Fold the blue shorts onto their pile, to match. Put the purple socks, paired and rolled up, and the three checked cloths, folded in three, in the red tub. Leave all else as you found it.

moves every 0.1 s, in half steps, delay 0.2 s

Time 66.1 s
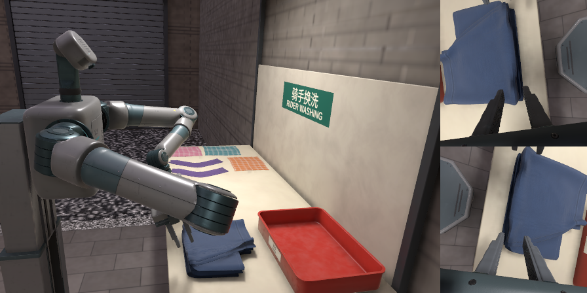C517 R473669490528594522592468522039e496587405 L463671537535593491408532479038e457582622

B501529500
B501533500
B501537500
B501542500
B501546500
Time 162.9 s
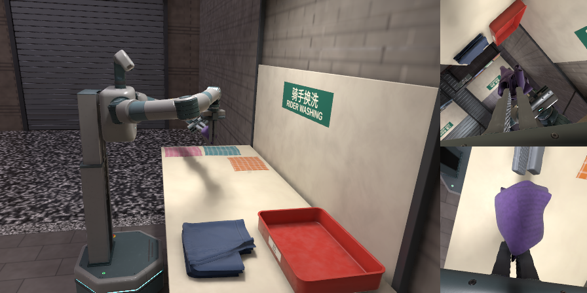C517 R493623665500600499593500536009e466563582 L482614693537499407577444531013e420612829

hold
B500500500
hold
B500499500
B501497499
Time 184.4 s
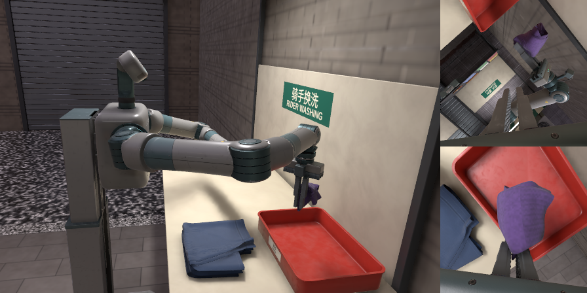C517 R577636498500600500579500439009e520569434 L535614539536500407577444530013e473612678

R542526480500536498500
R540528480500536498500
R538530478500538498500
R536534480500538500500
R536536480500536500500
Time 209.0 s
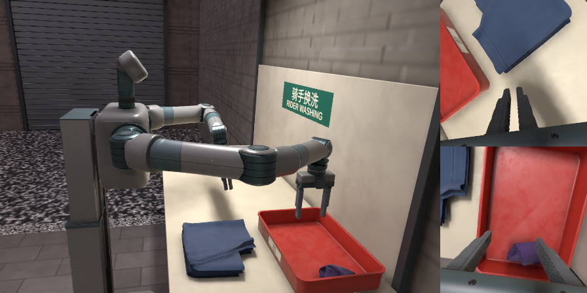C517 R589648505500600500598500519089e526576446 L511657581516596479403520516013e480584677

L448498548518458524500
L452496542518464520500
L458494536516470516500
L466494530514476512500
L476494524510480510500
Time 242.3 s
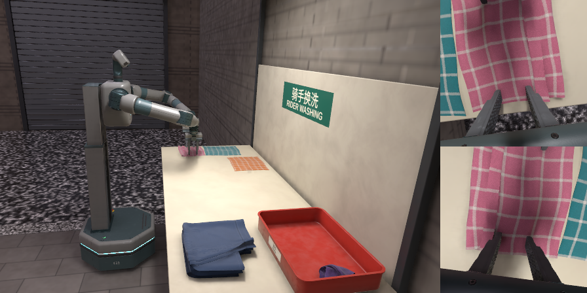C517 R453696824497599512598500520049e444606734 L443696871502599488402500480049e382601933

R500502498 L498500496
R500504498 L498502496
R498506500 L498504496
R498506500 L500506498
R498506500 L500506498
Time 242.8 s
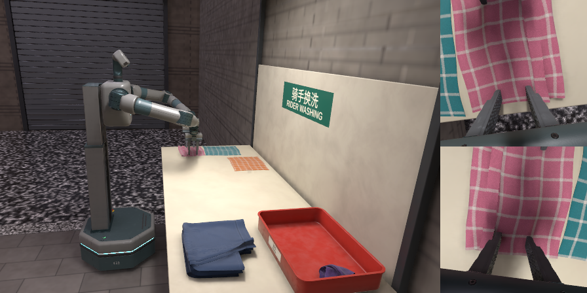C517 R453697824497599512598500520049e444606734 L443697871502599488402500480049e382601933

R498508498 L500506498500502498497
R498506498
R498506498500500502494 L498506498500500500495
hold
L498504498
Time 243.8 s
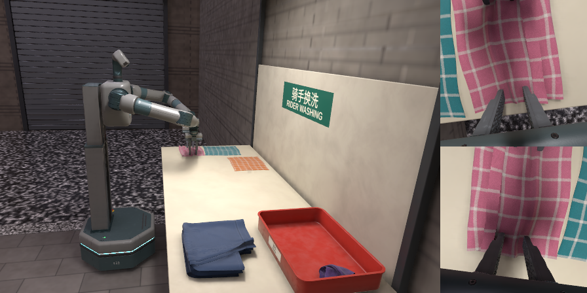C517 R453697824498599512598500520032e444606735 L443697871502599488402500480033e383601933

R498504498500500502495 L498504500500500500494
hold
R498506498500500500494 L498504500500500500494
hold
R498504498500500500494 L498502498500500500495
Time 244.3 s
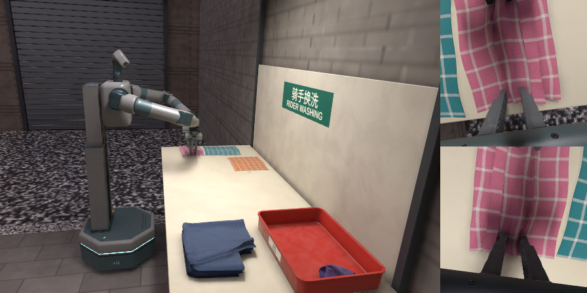C517 R453697824497599512598500520022e444606735 L444697871502599488402500480021e383601933

hold
R498504498500500502495 L498504498500500500494
hold
R496506498500500500497 L498504500500500500497
hold
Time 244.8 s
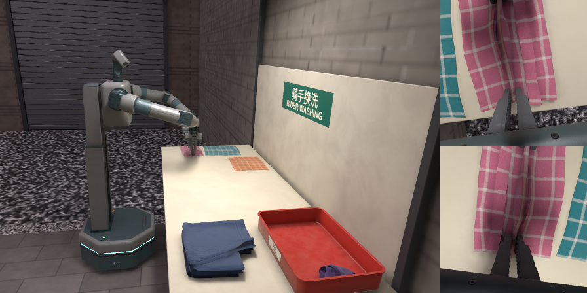C517 R453697824497599512598500520011e444606735 L444697871502599488402500480011e383601933

R496504498500500500495 L498504500500500500495
R498504498500500502495
hold
hold
R498506496
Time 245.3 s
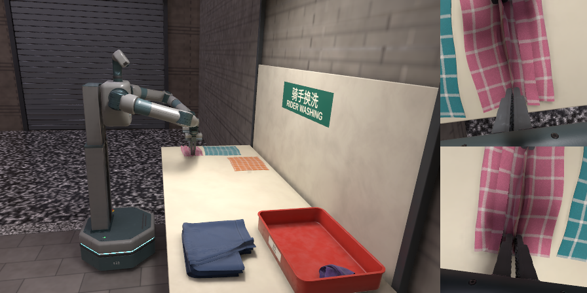C517 R453697824497599512598501520007e444606735 L444697871503599488402500480003e383601933

hold
R498504496
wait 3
R496492496 L494490500
R494474496 L492474498
R492450494500500498500 L488448498
R488426494 L486424498502500500500
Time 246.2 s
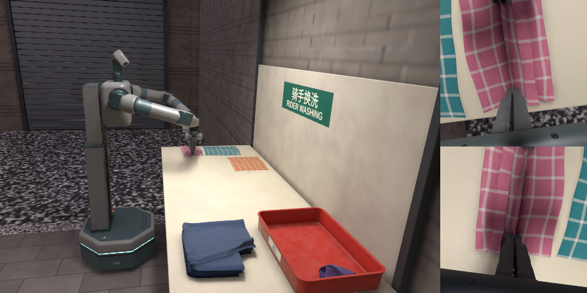C517 R453695824497599512598501520002e444606734 L443695871503599487402500480003e382601933

R484414492 L482412496
R484408492 L480408496
R480408492 L478408496
R478408492 L478408496
R476408492 L474408494e492454510
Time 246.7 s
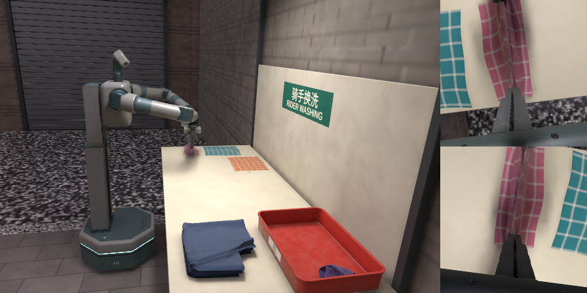C517 R450679823498599512598500520002e446597731 L440679870503599488402500480003e380593937

R476408492 L474408494e492448510
R478408492 L478408494e494448508
R482408492e504442494 L482408494e498452506
R488406494e502442496 L488406496
R494406496 L494406498
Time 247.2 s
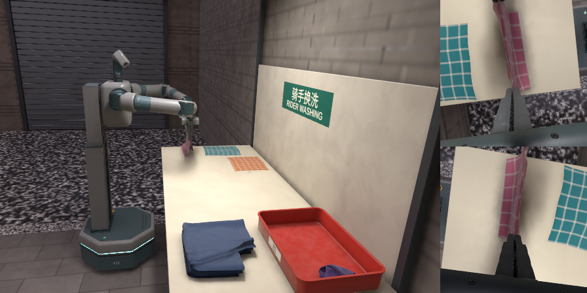C517 R446661822498599512598500520002e447587729 L436661869503599488402500480003e377584939

R496414496 L496414498
R498426496 L496426498
R498442496 L498442498
R498456498 L498456498
R498474496 L498472498
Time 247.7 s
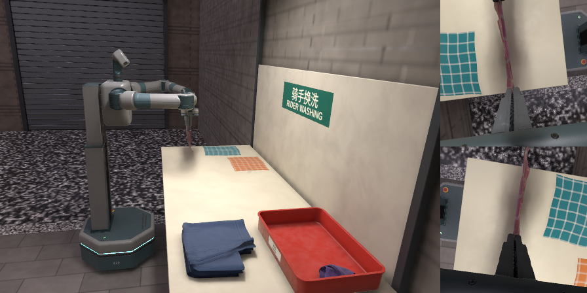C517 R446647822498599512598500520002e447576729 L436647869503599488402500480003e376575940

hold
hold
hold
hold
hold
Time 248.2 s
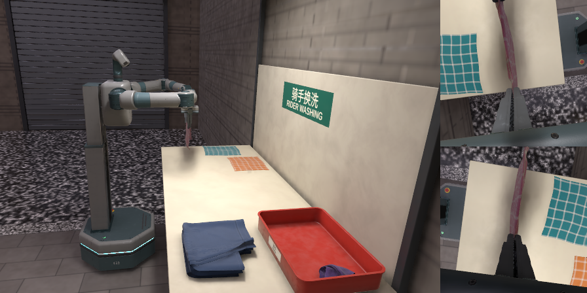C517 R446644822498599512598500520002e447575729 L436643869502599488402500480003e376574940

hold
hold
hold
hold
hold
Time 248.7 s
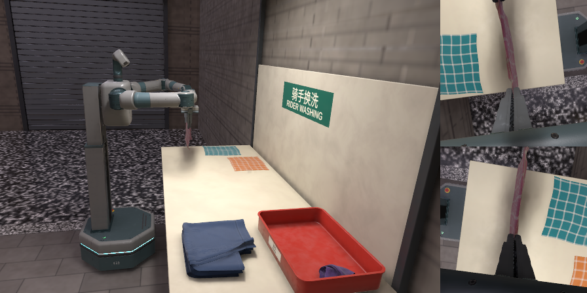C517 R446644822498599512598500520002e447575729 L436643869502599488402500480003e376574940

hold
hold
hold
hold
hold
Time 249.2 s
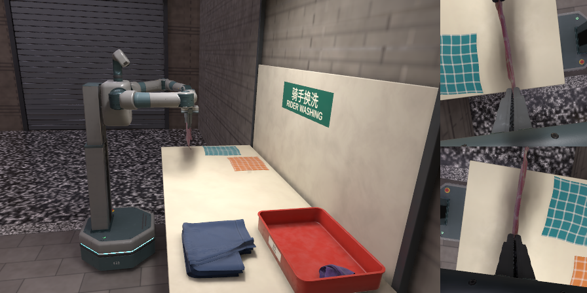C517 R446644822498599512598500520002e447575729 L436643869502599488402500480003e376574940

hold
hold
hold
hold
hold
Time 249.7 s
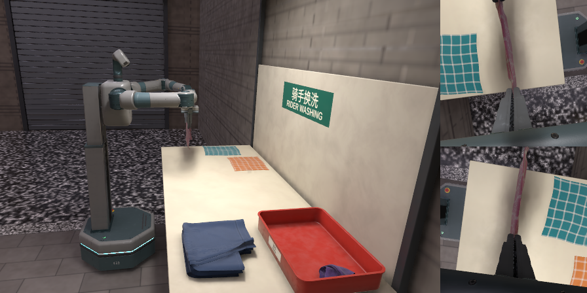C517 R446644822498599512598500520002e447575729 L436643869502599488402500480003e376574940

hold
hold
hold
hold
hold
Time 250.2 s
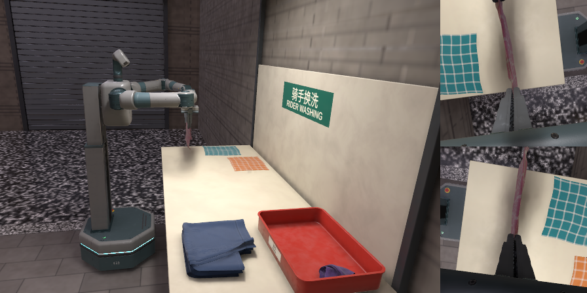C517 R446644822498599512598500520002e447575729 L436643869502599488402500480003e376574940

hold
hold
hold
hold
hold
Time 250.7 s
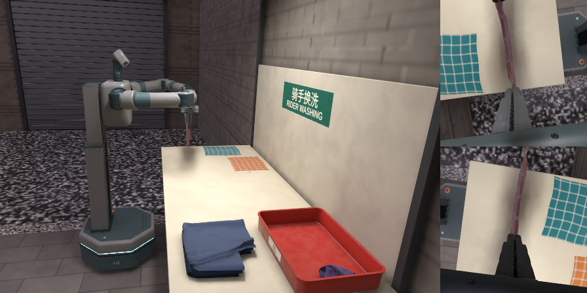C517 R446644822498599512598500520002e447575729 L436643869502599488402500480003e376574940

hold
hold
hold
R512492490500500498500 L512492492502502498500
R528486482502500494500 L528486484502502494500
R552476469502500490500 L550478472502500492500
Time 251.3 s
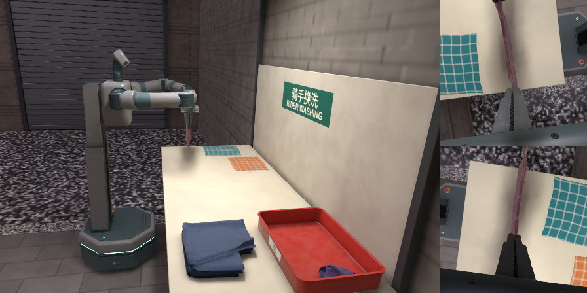C517 R446644822498599512598500520002e447575729 L436643869503599488402500480003e377574940

R568470459502500488500 L568470461504500488500
R580464453502500486500 L580466453504500486500
R584462451502502486500 L586464451504500484500
R586462451504502486500 L588462451504500484500
R586462451504500484500 L588460451504500484500
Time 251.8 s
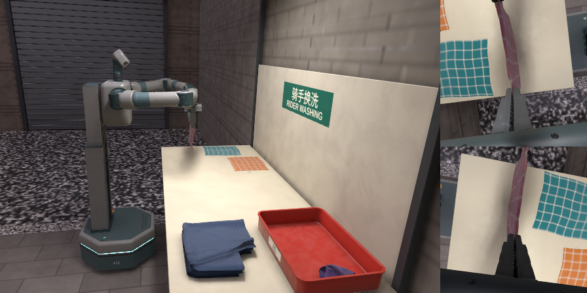C517 R457639816504599513598493520002e446572721 L447639863508599490402506480003e385571933

R586462451504500484500 L588460451504500484500
R586462451502500484500 L588462451504500484500
R586462451502500484500 L588462451504500484500
R586462453502500484500 L588462451504500484500
R586462453502500484500 L588462451504500482500
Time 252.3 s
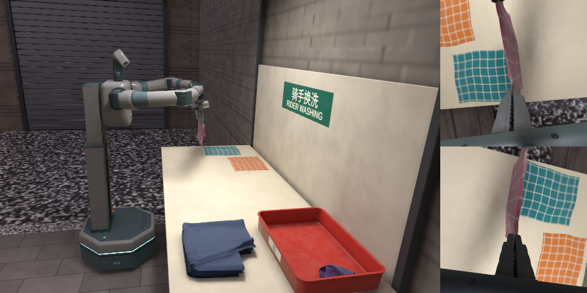C517 R474632807514598516597483520002e445569713 L464632854518598492403516481003e396568922

R586462453504500484500 L586462453504500482500
R586462453504500484500 L586462453504500482500
R584462453504500484500e492490476 L584462453502500484500
R578464455502502486500e494488484 L578464457502500486500e537484434
R568468461502502488500e494492486 L568468461502500486500
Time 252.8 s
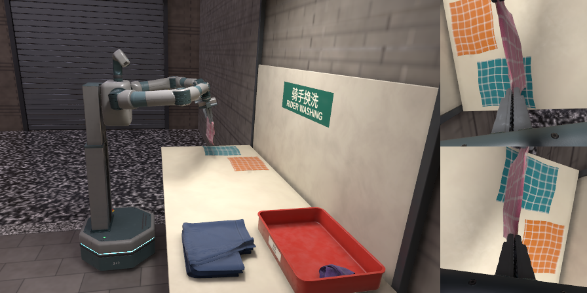C517 R492625798524596518594473519002e443567707 L482625845528596494405527481003e405565909

R552474471502500490500e498496494 L554474471
R538482480500500492500 L538480480502500492500
R520488488 L522488488
R510492494
hold
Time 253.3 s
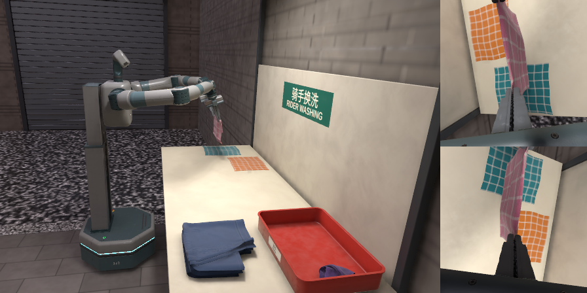C517 R504620791530593519592467519002e442565704 L494620838535594495407533482003e410562900

L498498500500500498500
hold
hold
hold
hold
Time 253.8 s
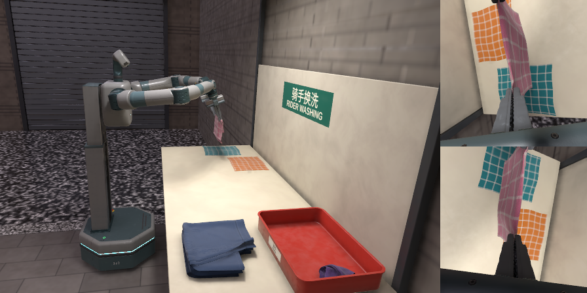C517 R505619791531593519592466519002e442565704 L495620837536593495408534482003e410562900

R496498502 L496498502
R496498504 L496498504
hold
hold
hold
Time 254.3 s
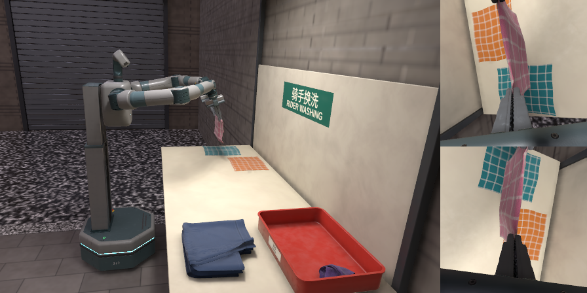C517 R505619791531593519592466519002e442565704 L495620837536593495408534482003e410562901

L498498500
hold
hold
hold
B500498500
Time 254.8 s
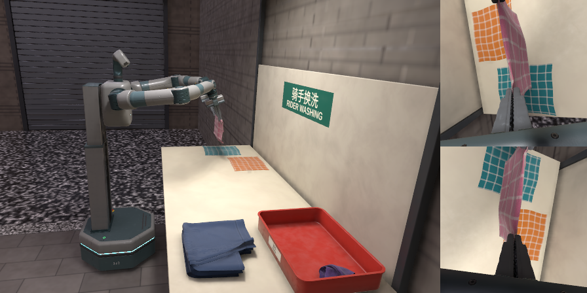C517 R505620791531593518592466519002e442565705 L495620838536593495408534482003e410562900

B501494500
B501490500
R498498496 B502485500
B502481500
B503477500
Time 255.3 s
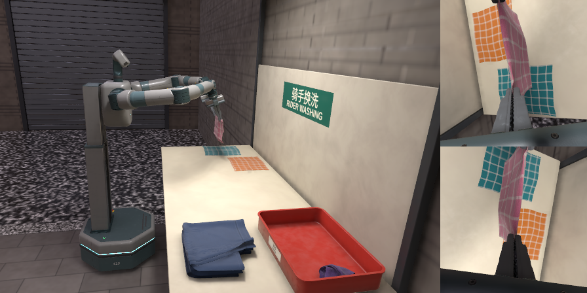C517 R505619789531593518592466519002e443565701 L496620835536593495408534482003e411562897

B503473500
B504469500
B504465500
B504462500
B505458500
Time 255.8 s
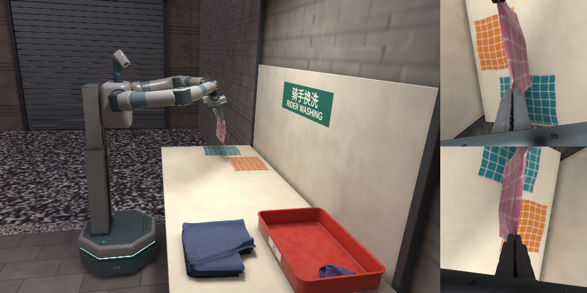C517 R510619776531593518592466519002e448565687 L500620822536593495408534482003e416562883

B506454500
B506450500
B506448500
B506445500
B507442500
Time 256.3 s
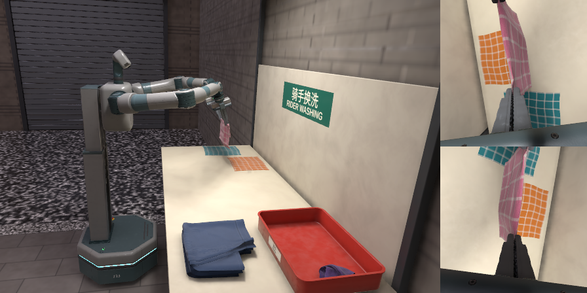C517 R517619753531593518592466519002e456565663 L508620799536593495408534482003e423562859

B507438500
B507436500
B508434500
B508432499
B508430499
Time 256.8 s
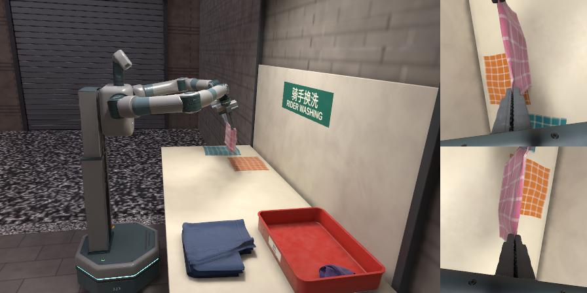C517 R527619722531593518592466519002e466565632 L518620768536593495408534482003e433562828

B508428500
B509427500
B509425500
B509424500
B509423500
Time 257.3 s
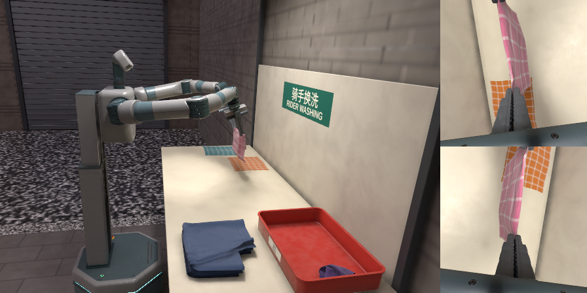C517 R539619685531593518592466519002e478565595 L530620732536593495408534482003e446562791

B509423500
B509423500
B509423500
B509423500
B509423500
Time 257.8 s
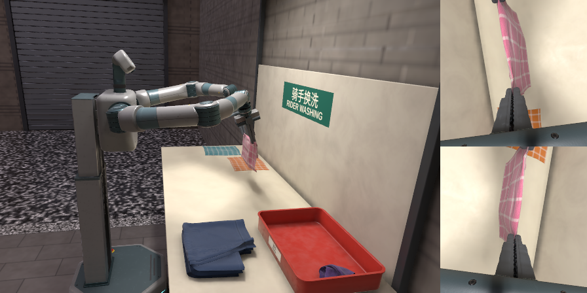C517 R552619646531593518592466519002e491565556 L542620692536593495408534482003e458562752

B509424500
B509425500
B509426500
B508427500
B508428499
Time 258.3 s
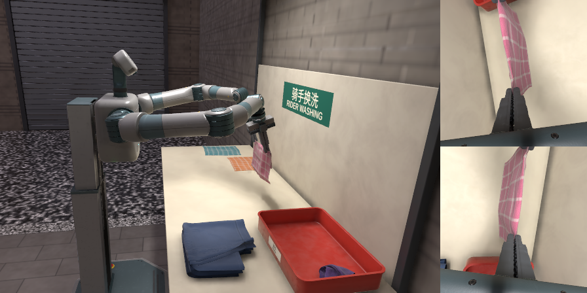C517 R565619607531593519592466519002e503565517 L555620654536593495408534482003e471562713

B508430499
B508432500
B508435500
B508437500
B507439500
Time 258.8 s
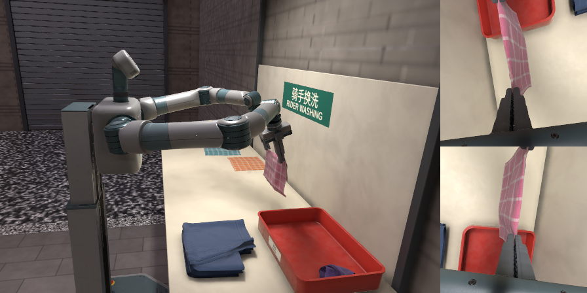C517 R577619568531593519592466518002e515565482 L568620614536593495408534482003e483562678

B506442500
B506445500
B506449500
B506452500
B506455500
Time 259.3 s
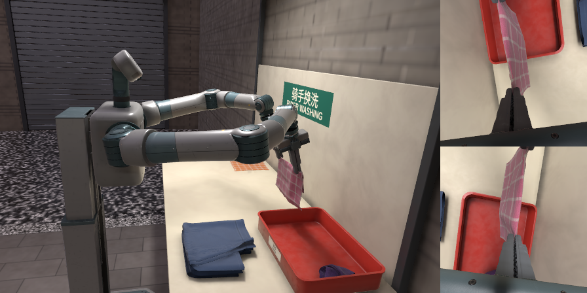C517 R587619539531593519592466518002e524565453 L577620585536593495408534482003e492562649

B505458500
B504462500
B504466500
B504470500
B503475500
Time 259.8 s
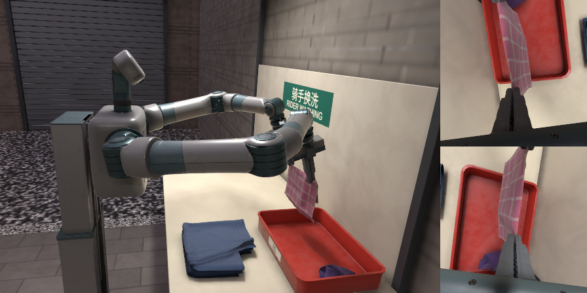C517 R593620520531593519592466518002e531565432 L584620566536593495408534482003e499562628

B502479500
B502482500
B502486500
B501491500
B500495500
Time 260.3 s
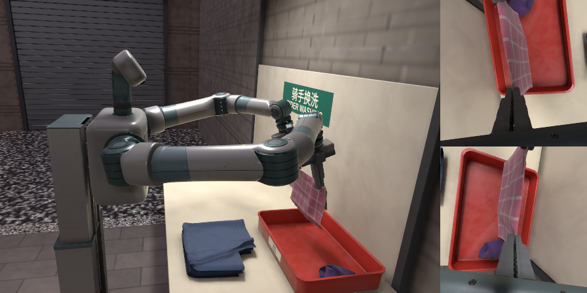C517 R597619509531593519592466519002e534565422 L587620555536593495408534482003e502562618

hold
hold
hold
hold
hold
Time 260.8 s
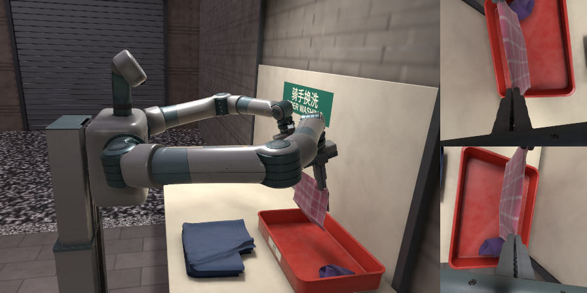C517 R597619507531593518592466519002e535565421 L588620554536593495408534482003e502562617

hold
hold
hold
hold
hold
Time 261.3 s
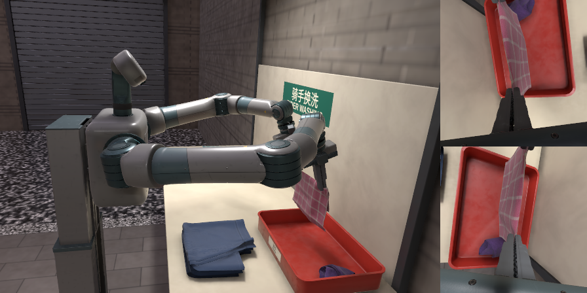C517 R597619507531593518592466518002e535565421 L588620554536593495408534482003e502562617

hold
hold
hold
hold
hold
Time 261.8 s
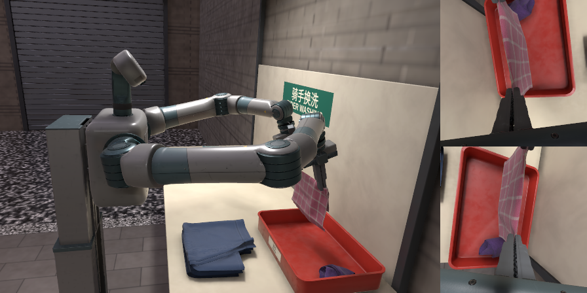C517 R597619507531593518592466518002e535565421 L588620554536593495408534482003e502562617

hold
R500506500500500498500 L500506500500500498500
R502518500 L502516500
R506534498502500496500 L506532500500500496500
R510546498502500494500 L508544500502500494500
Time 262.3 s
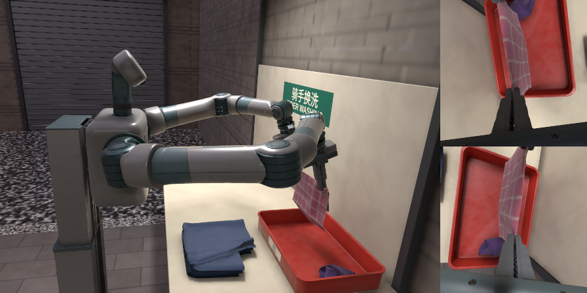C517 R597620507531593518592465519002e535566420 L588621554536593495408535482003e503563617

R512552498502500492500 L512552498502500492500
R512554498502500492500 L512554498502500492500
R512556498502500492500 L512554498500500492500
R514556498502500492500 L514554500500500492500
R514556500502500492500 L514556500500498492500
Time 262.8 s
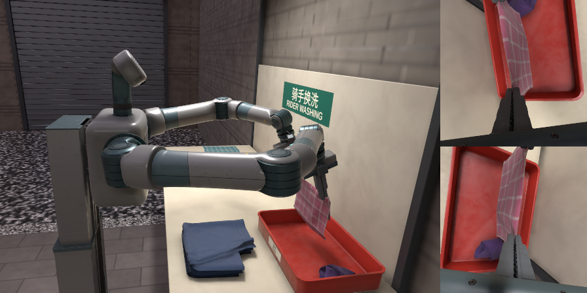C517 R600631507535591520590461518002e535572419 L591631553540592496410539482003e503568617

R516556500502500492500 L516556502502498492500
R516556500502500492500 L514556500502500492500
R516558500 L514556500502500492500
R516558500500500494500 L514558500502500492500
R514558500500500494500 L516560502
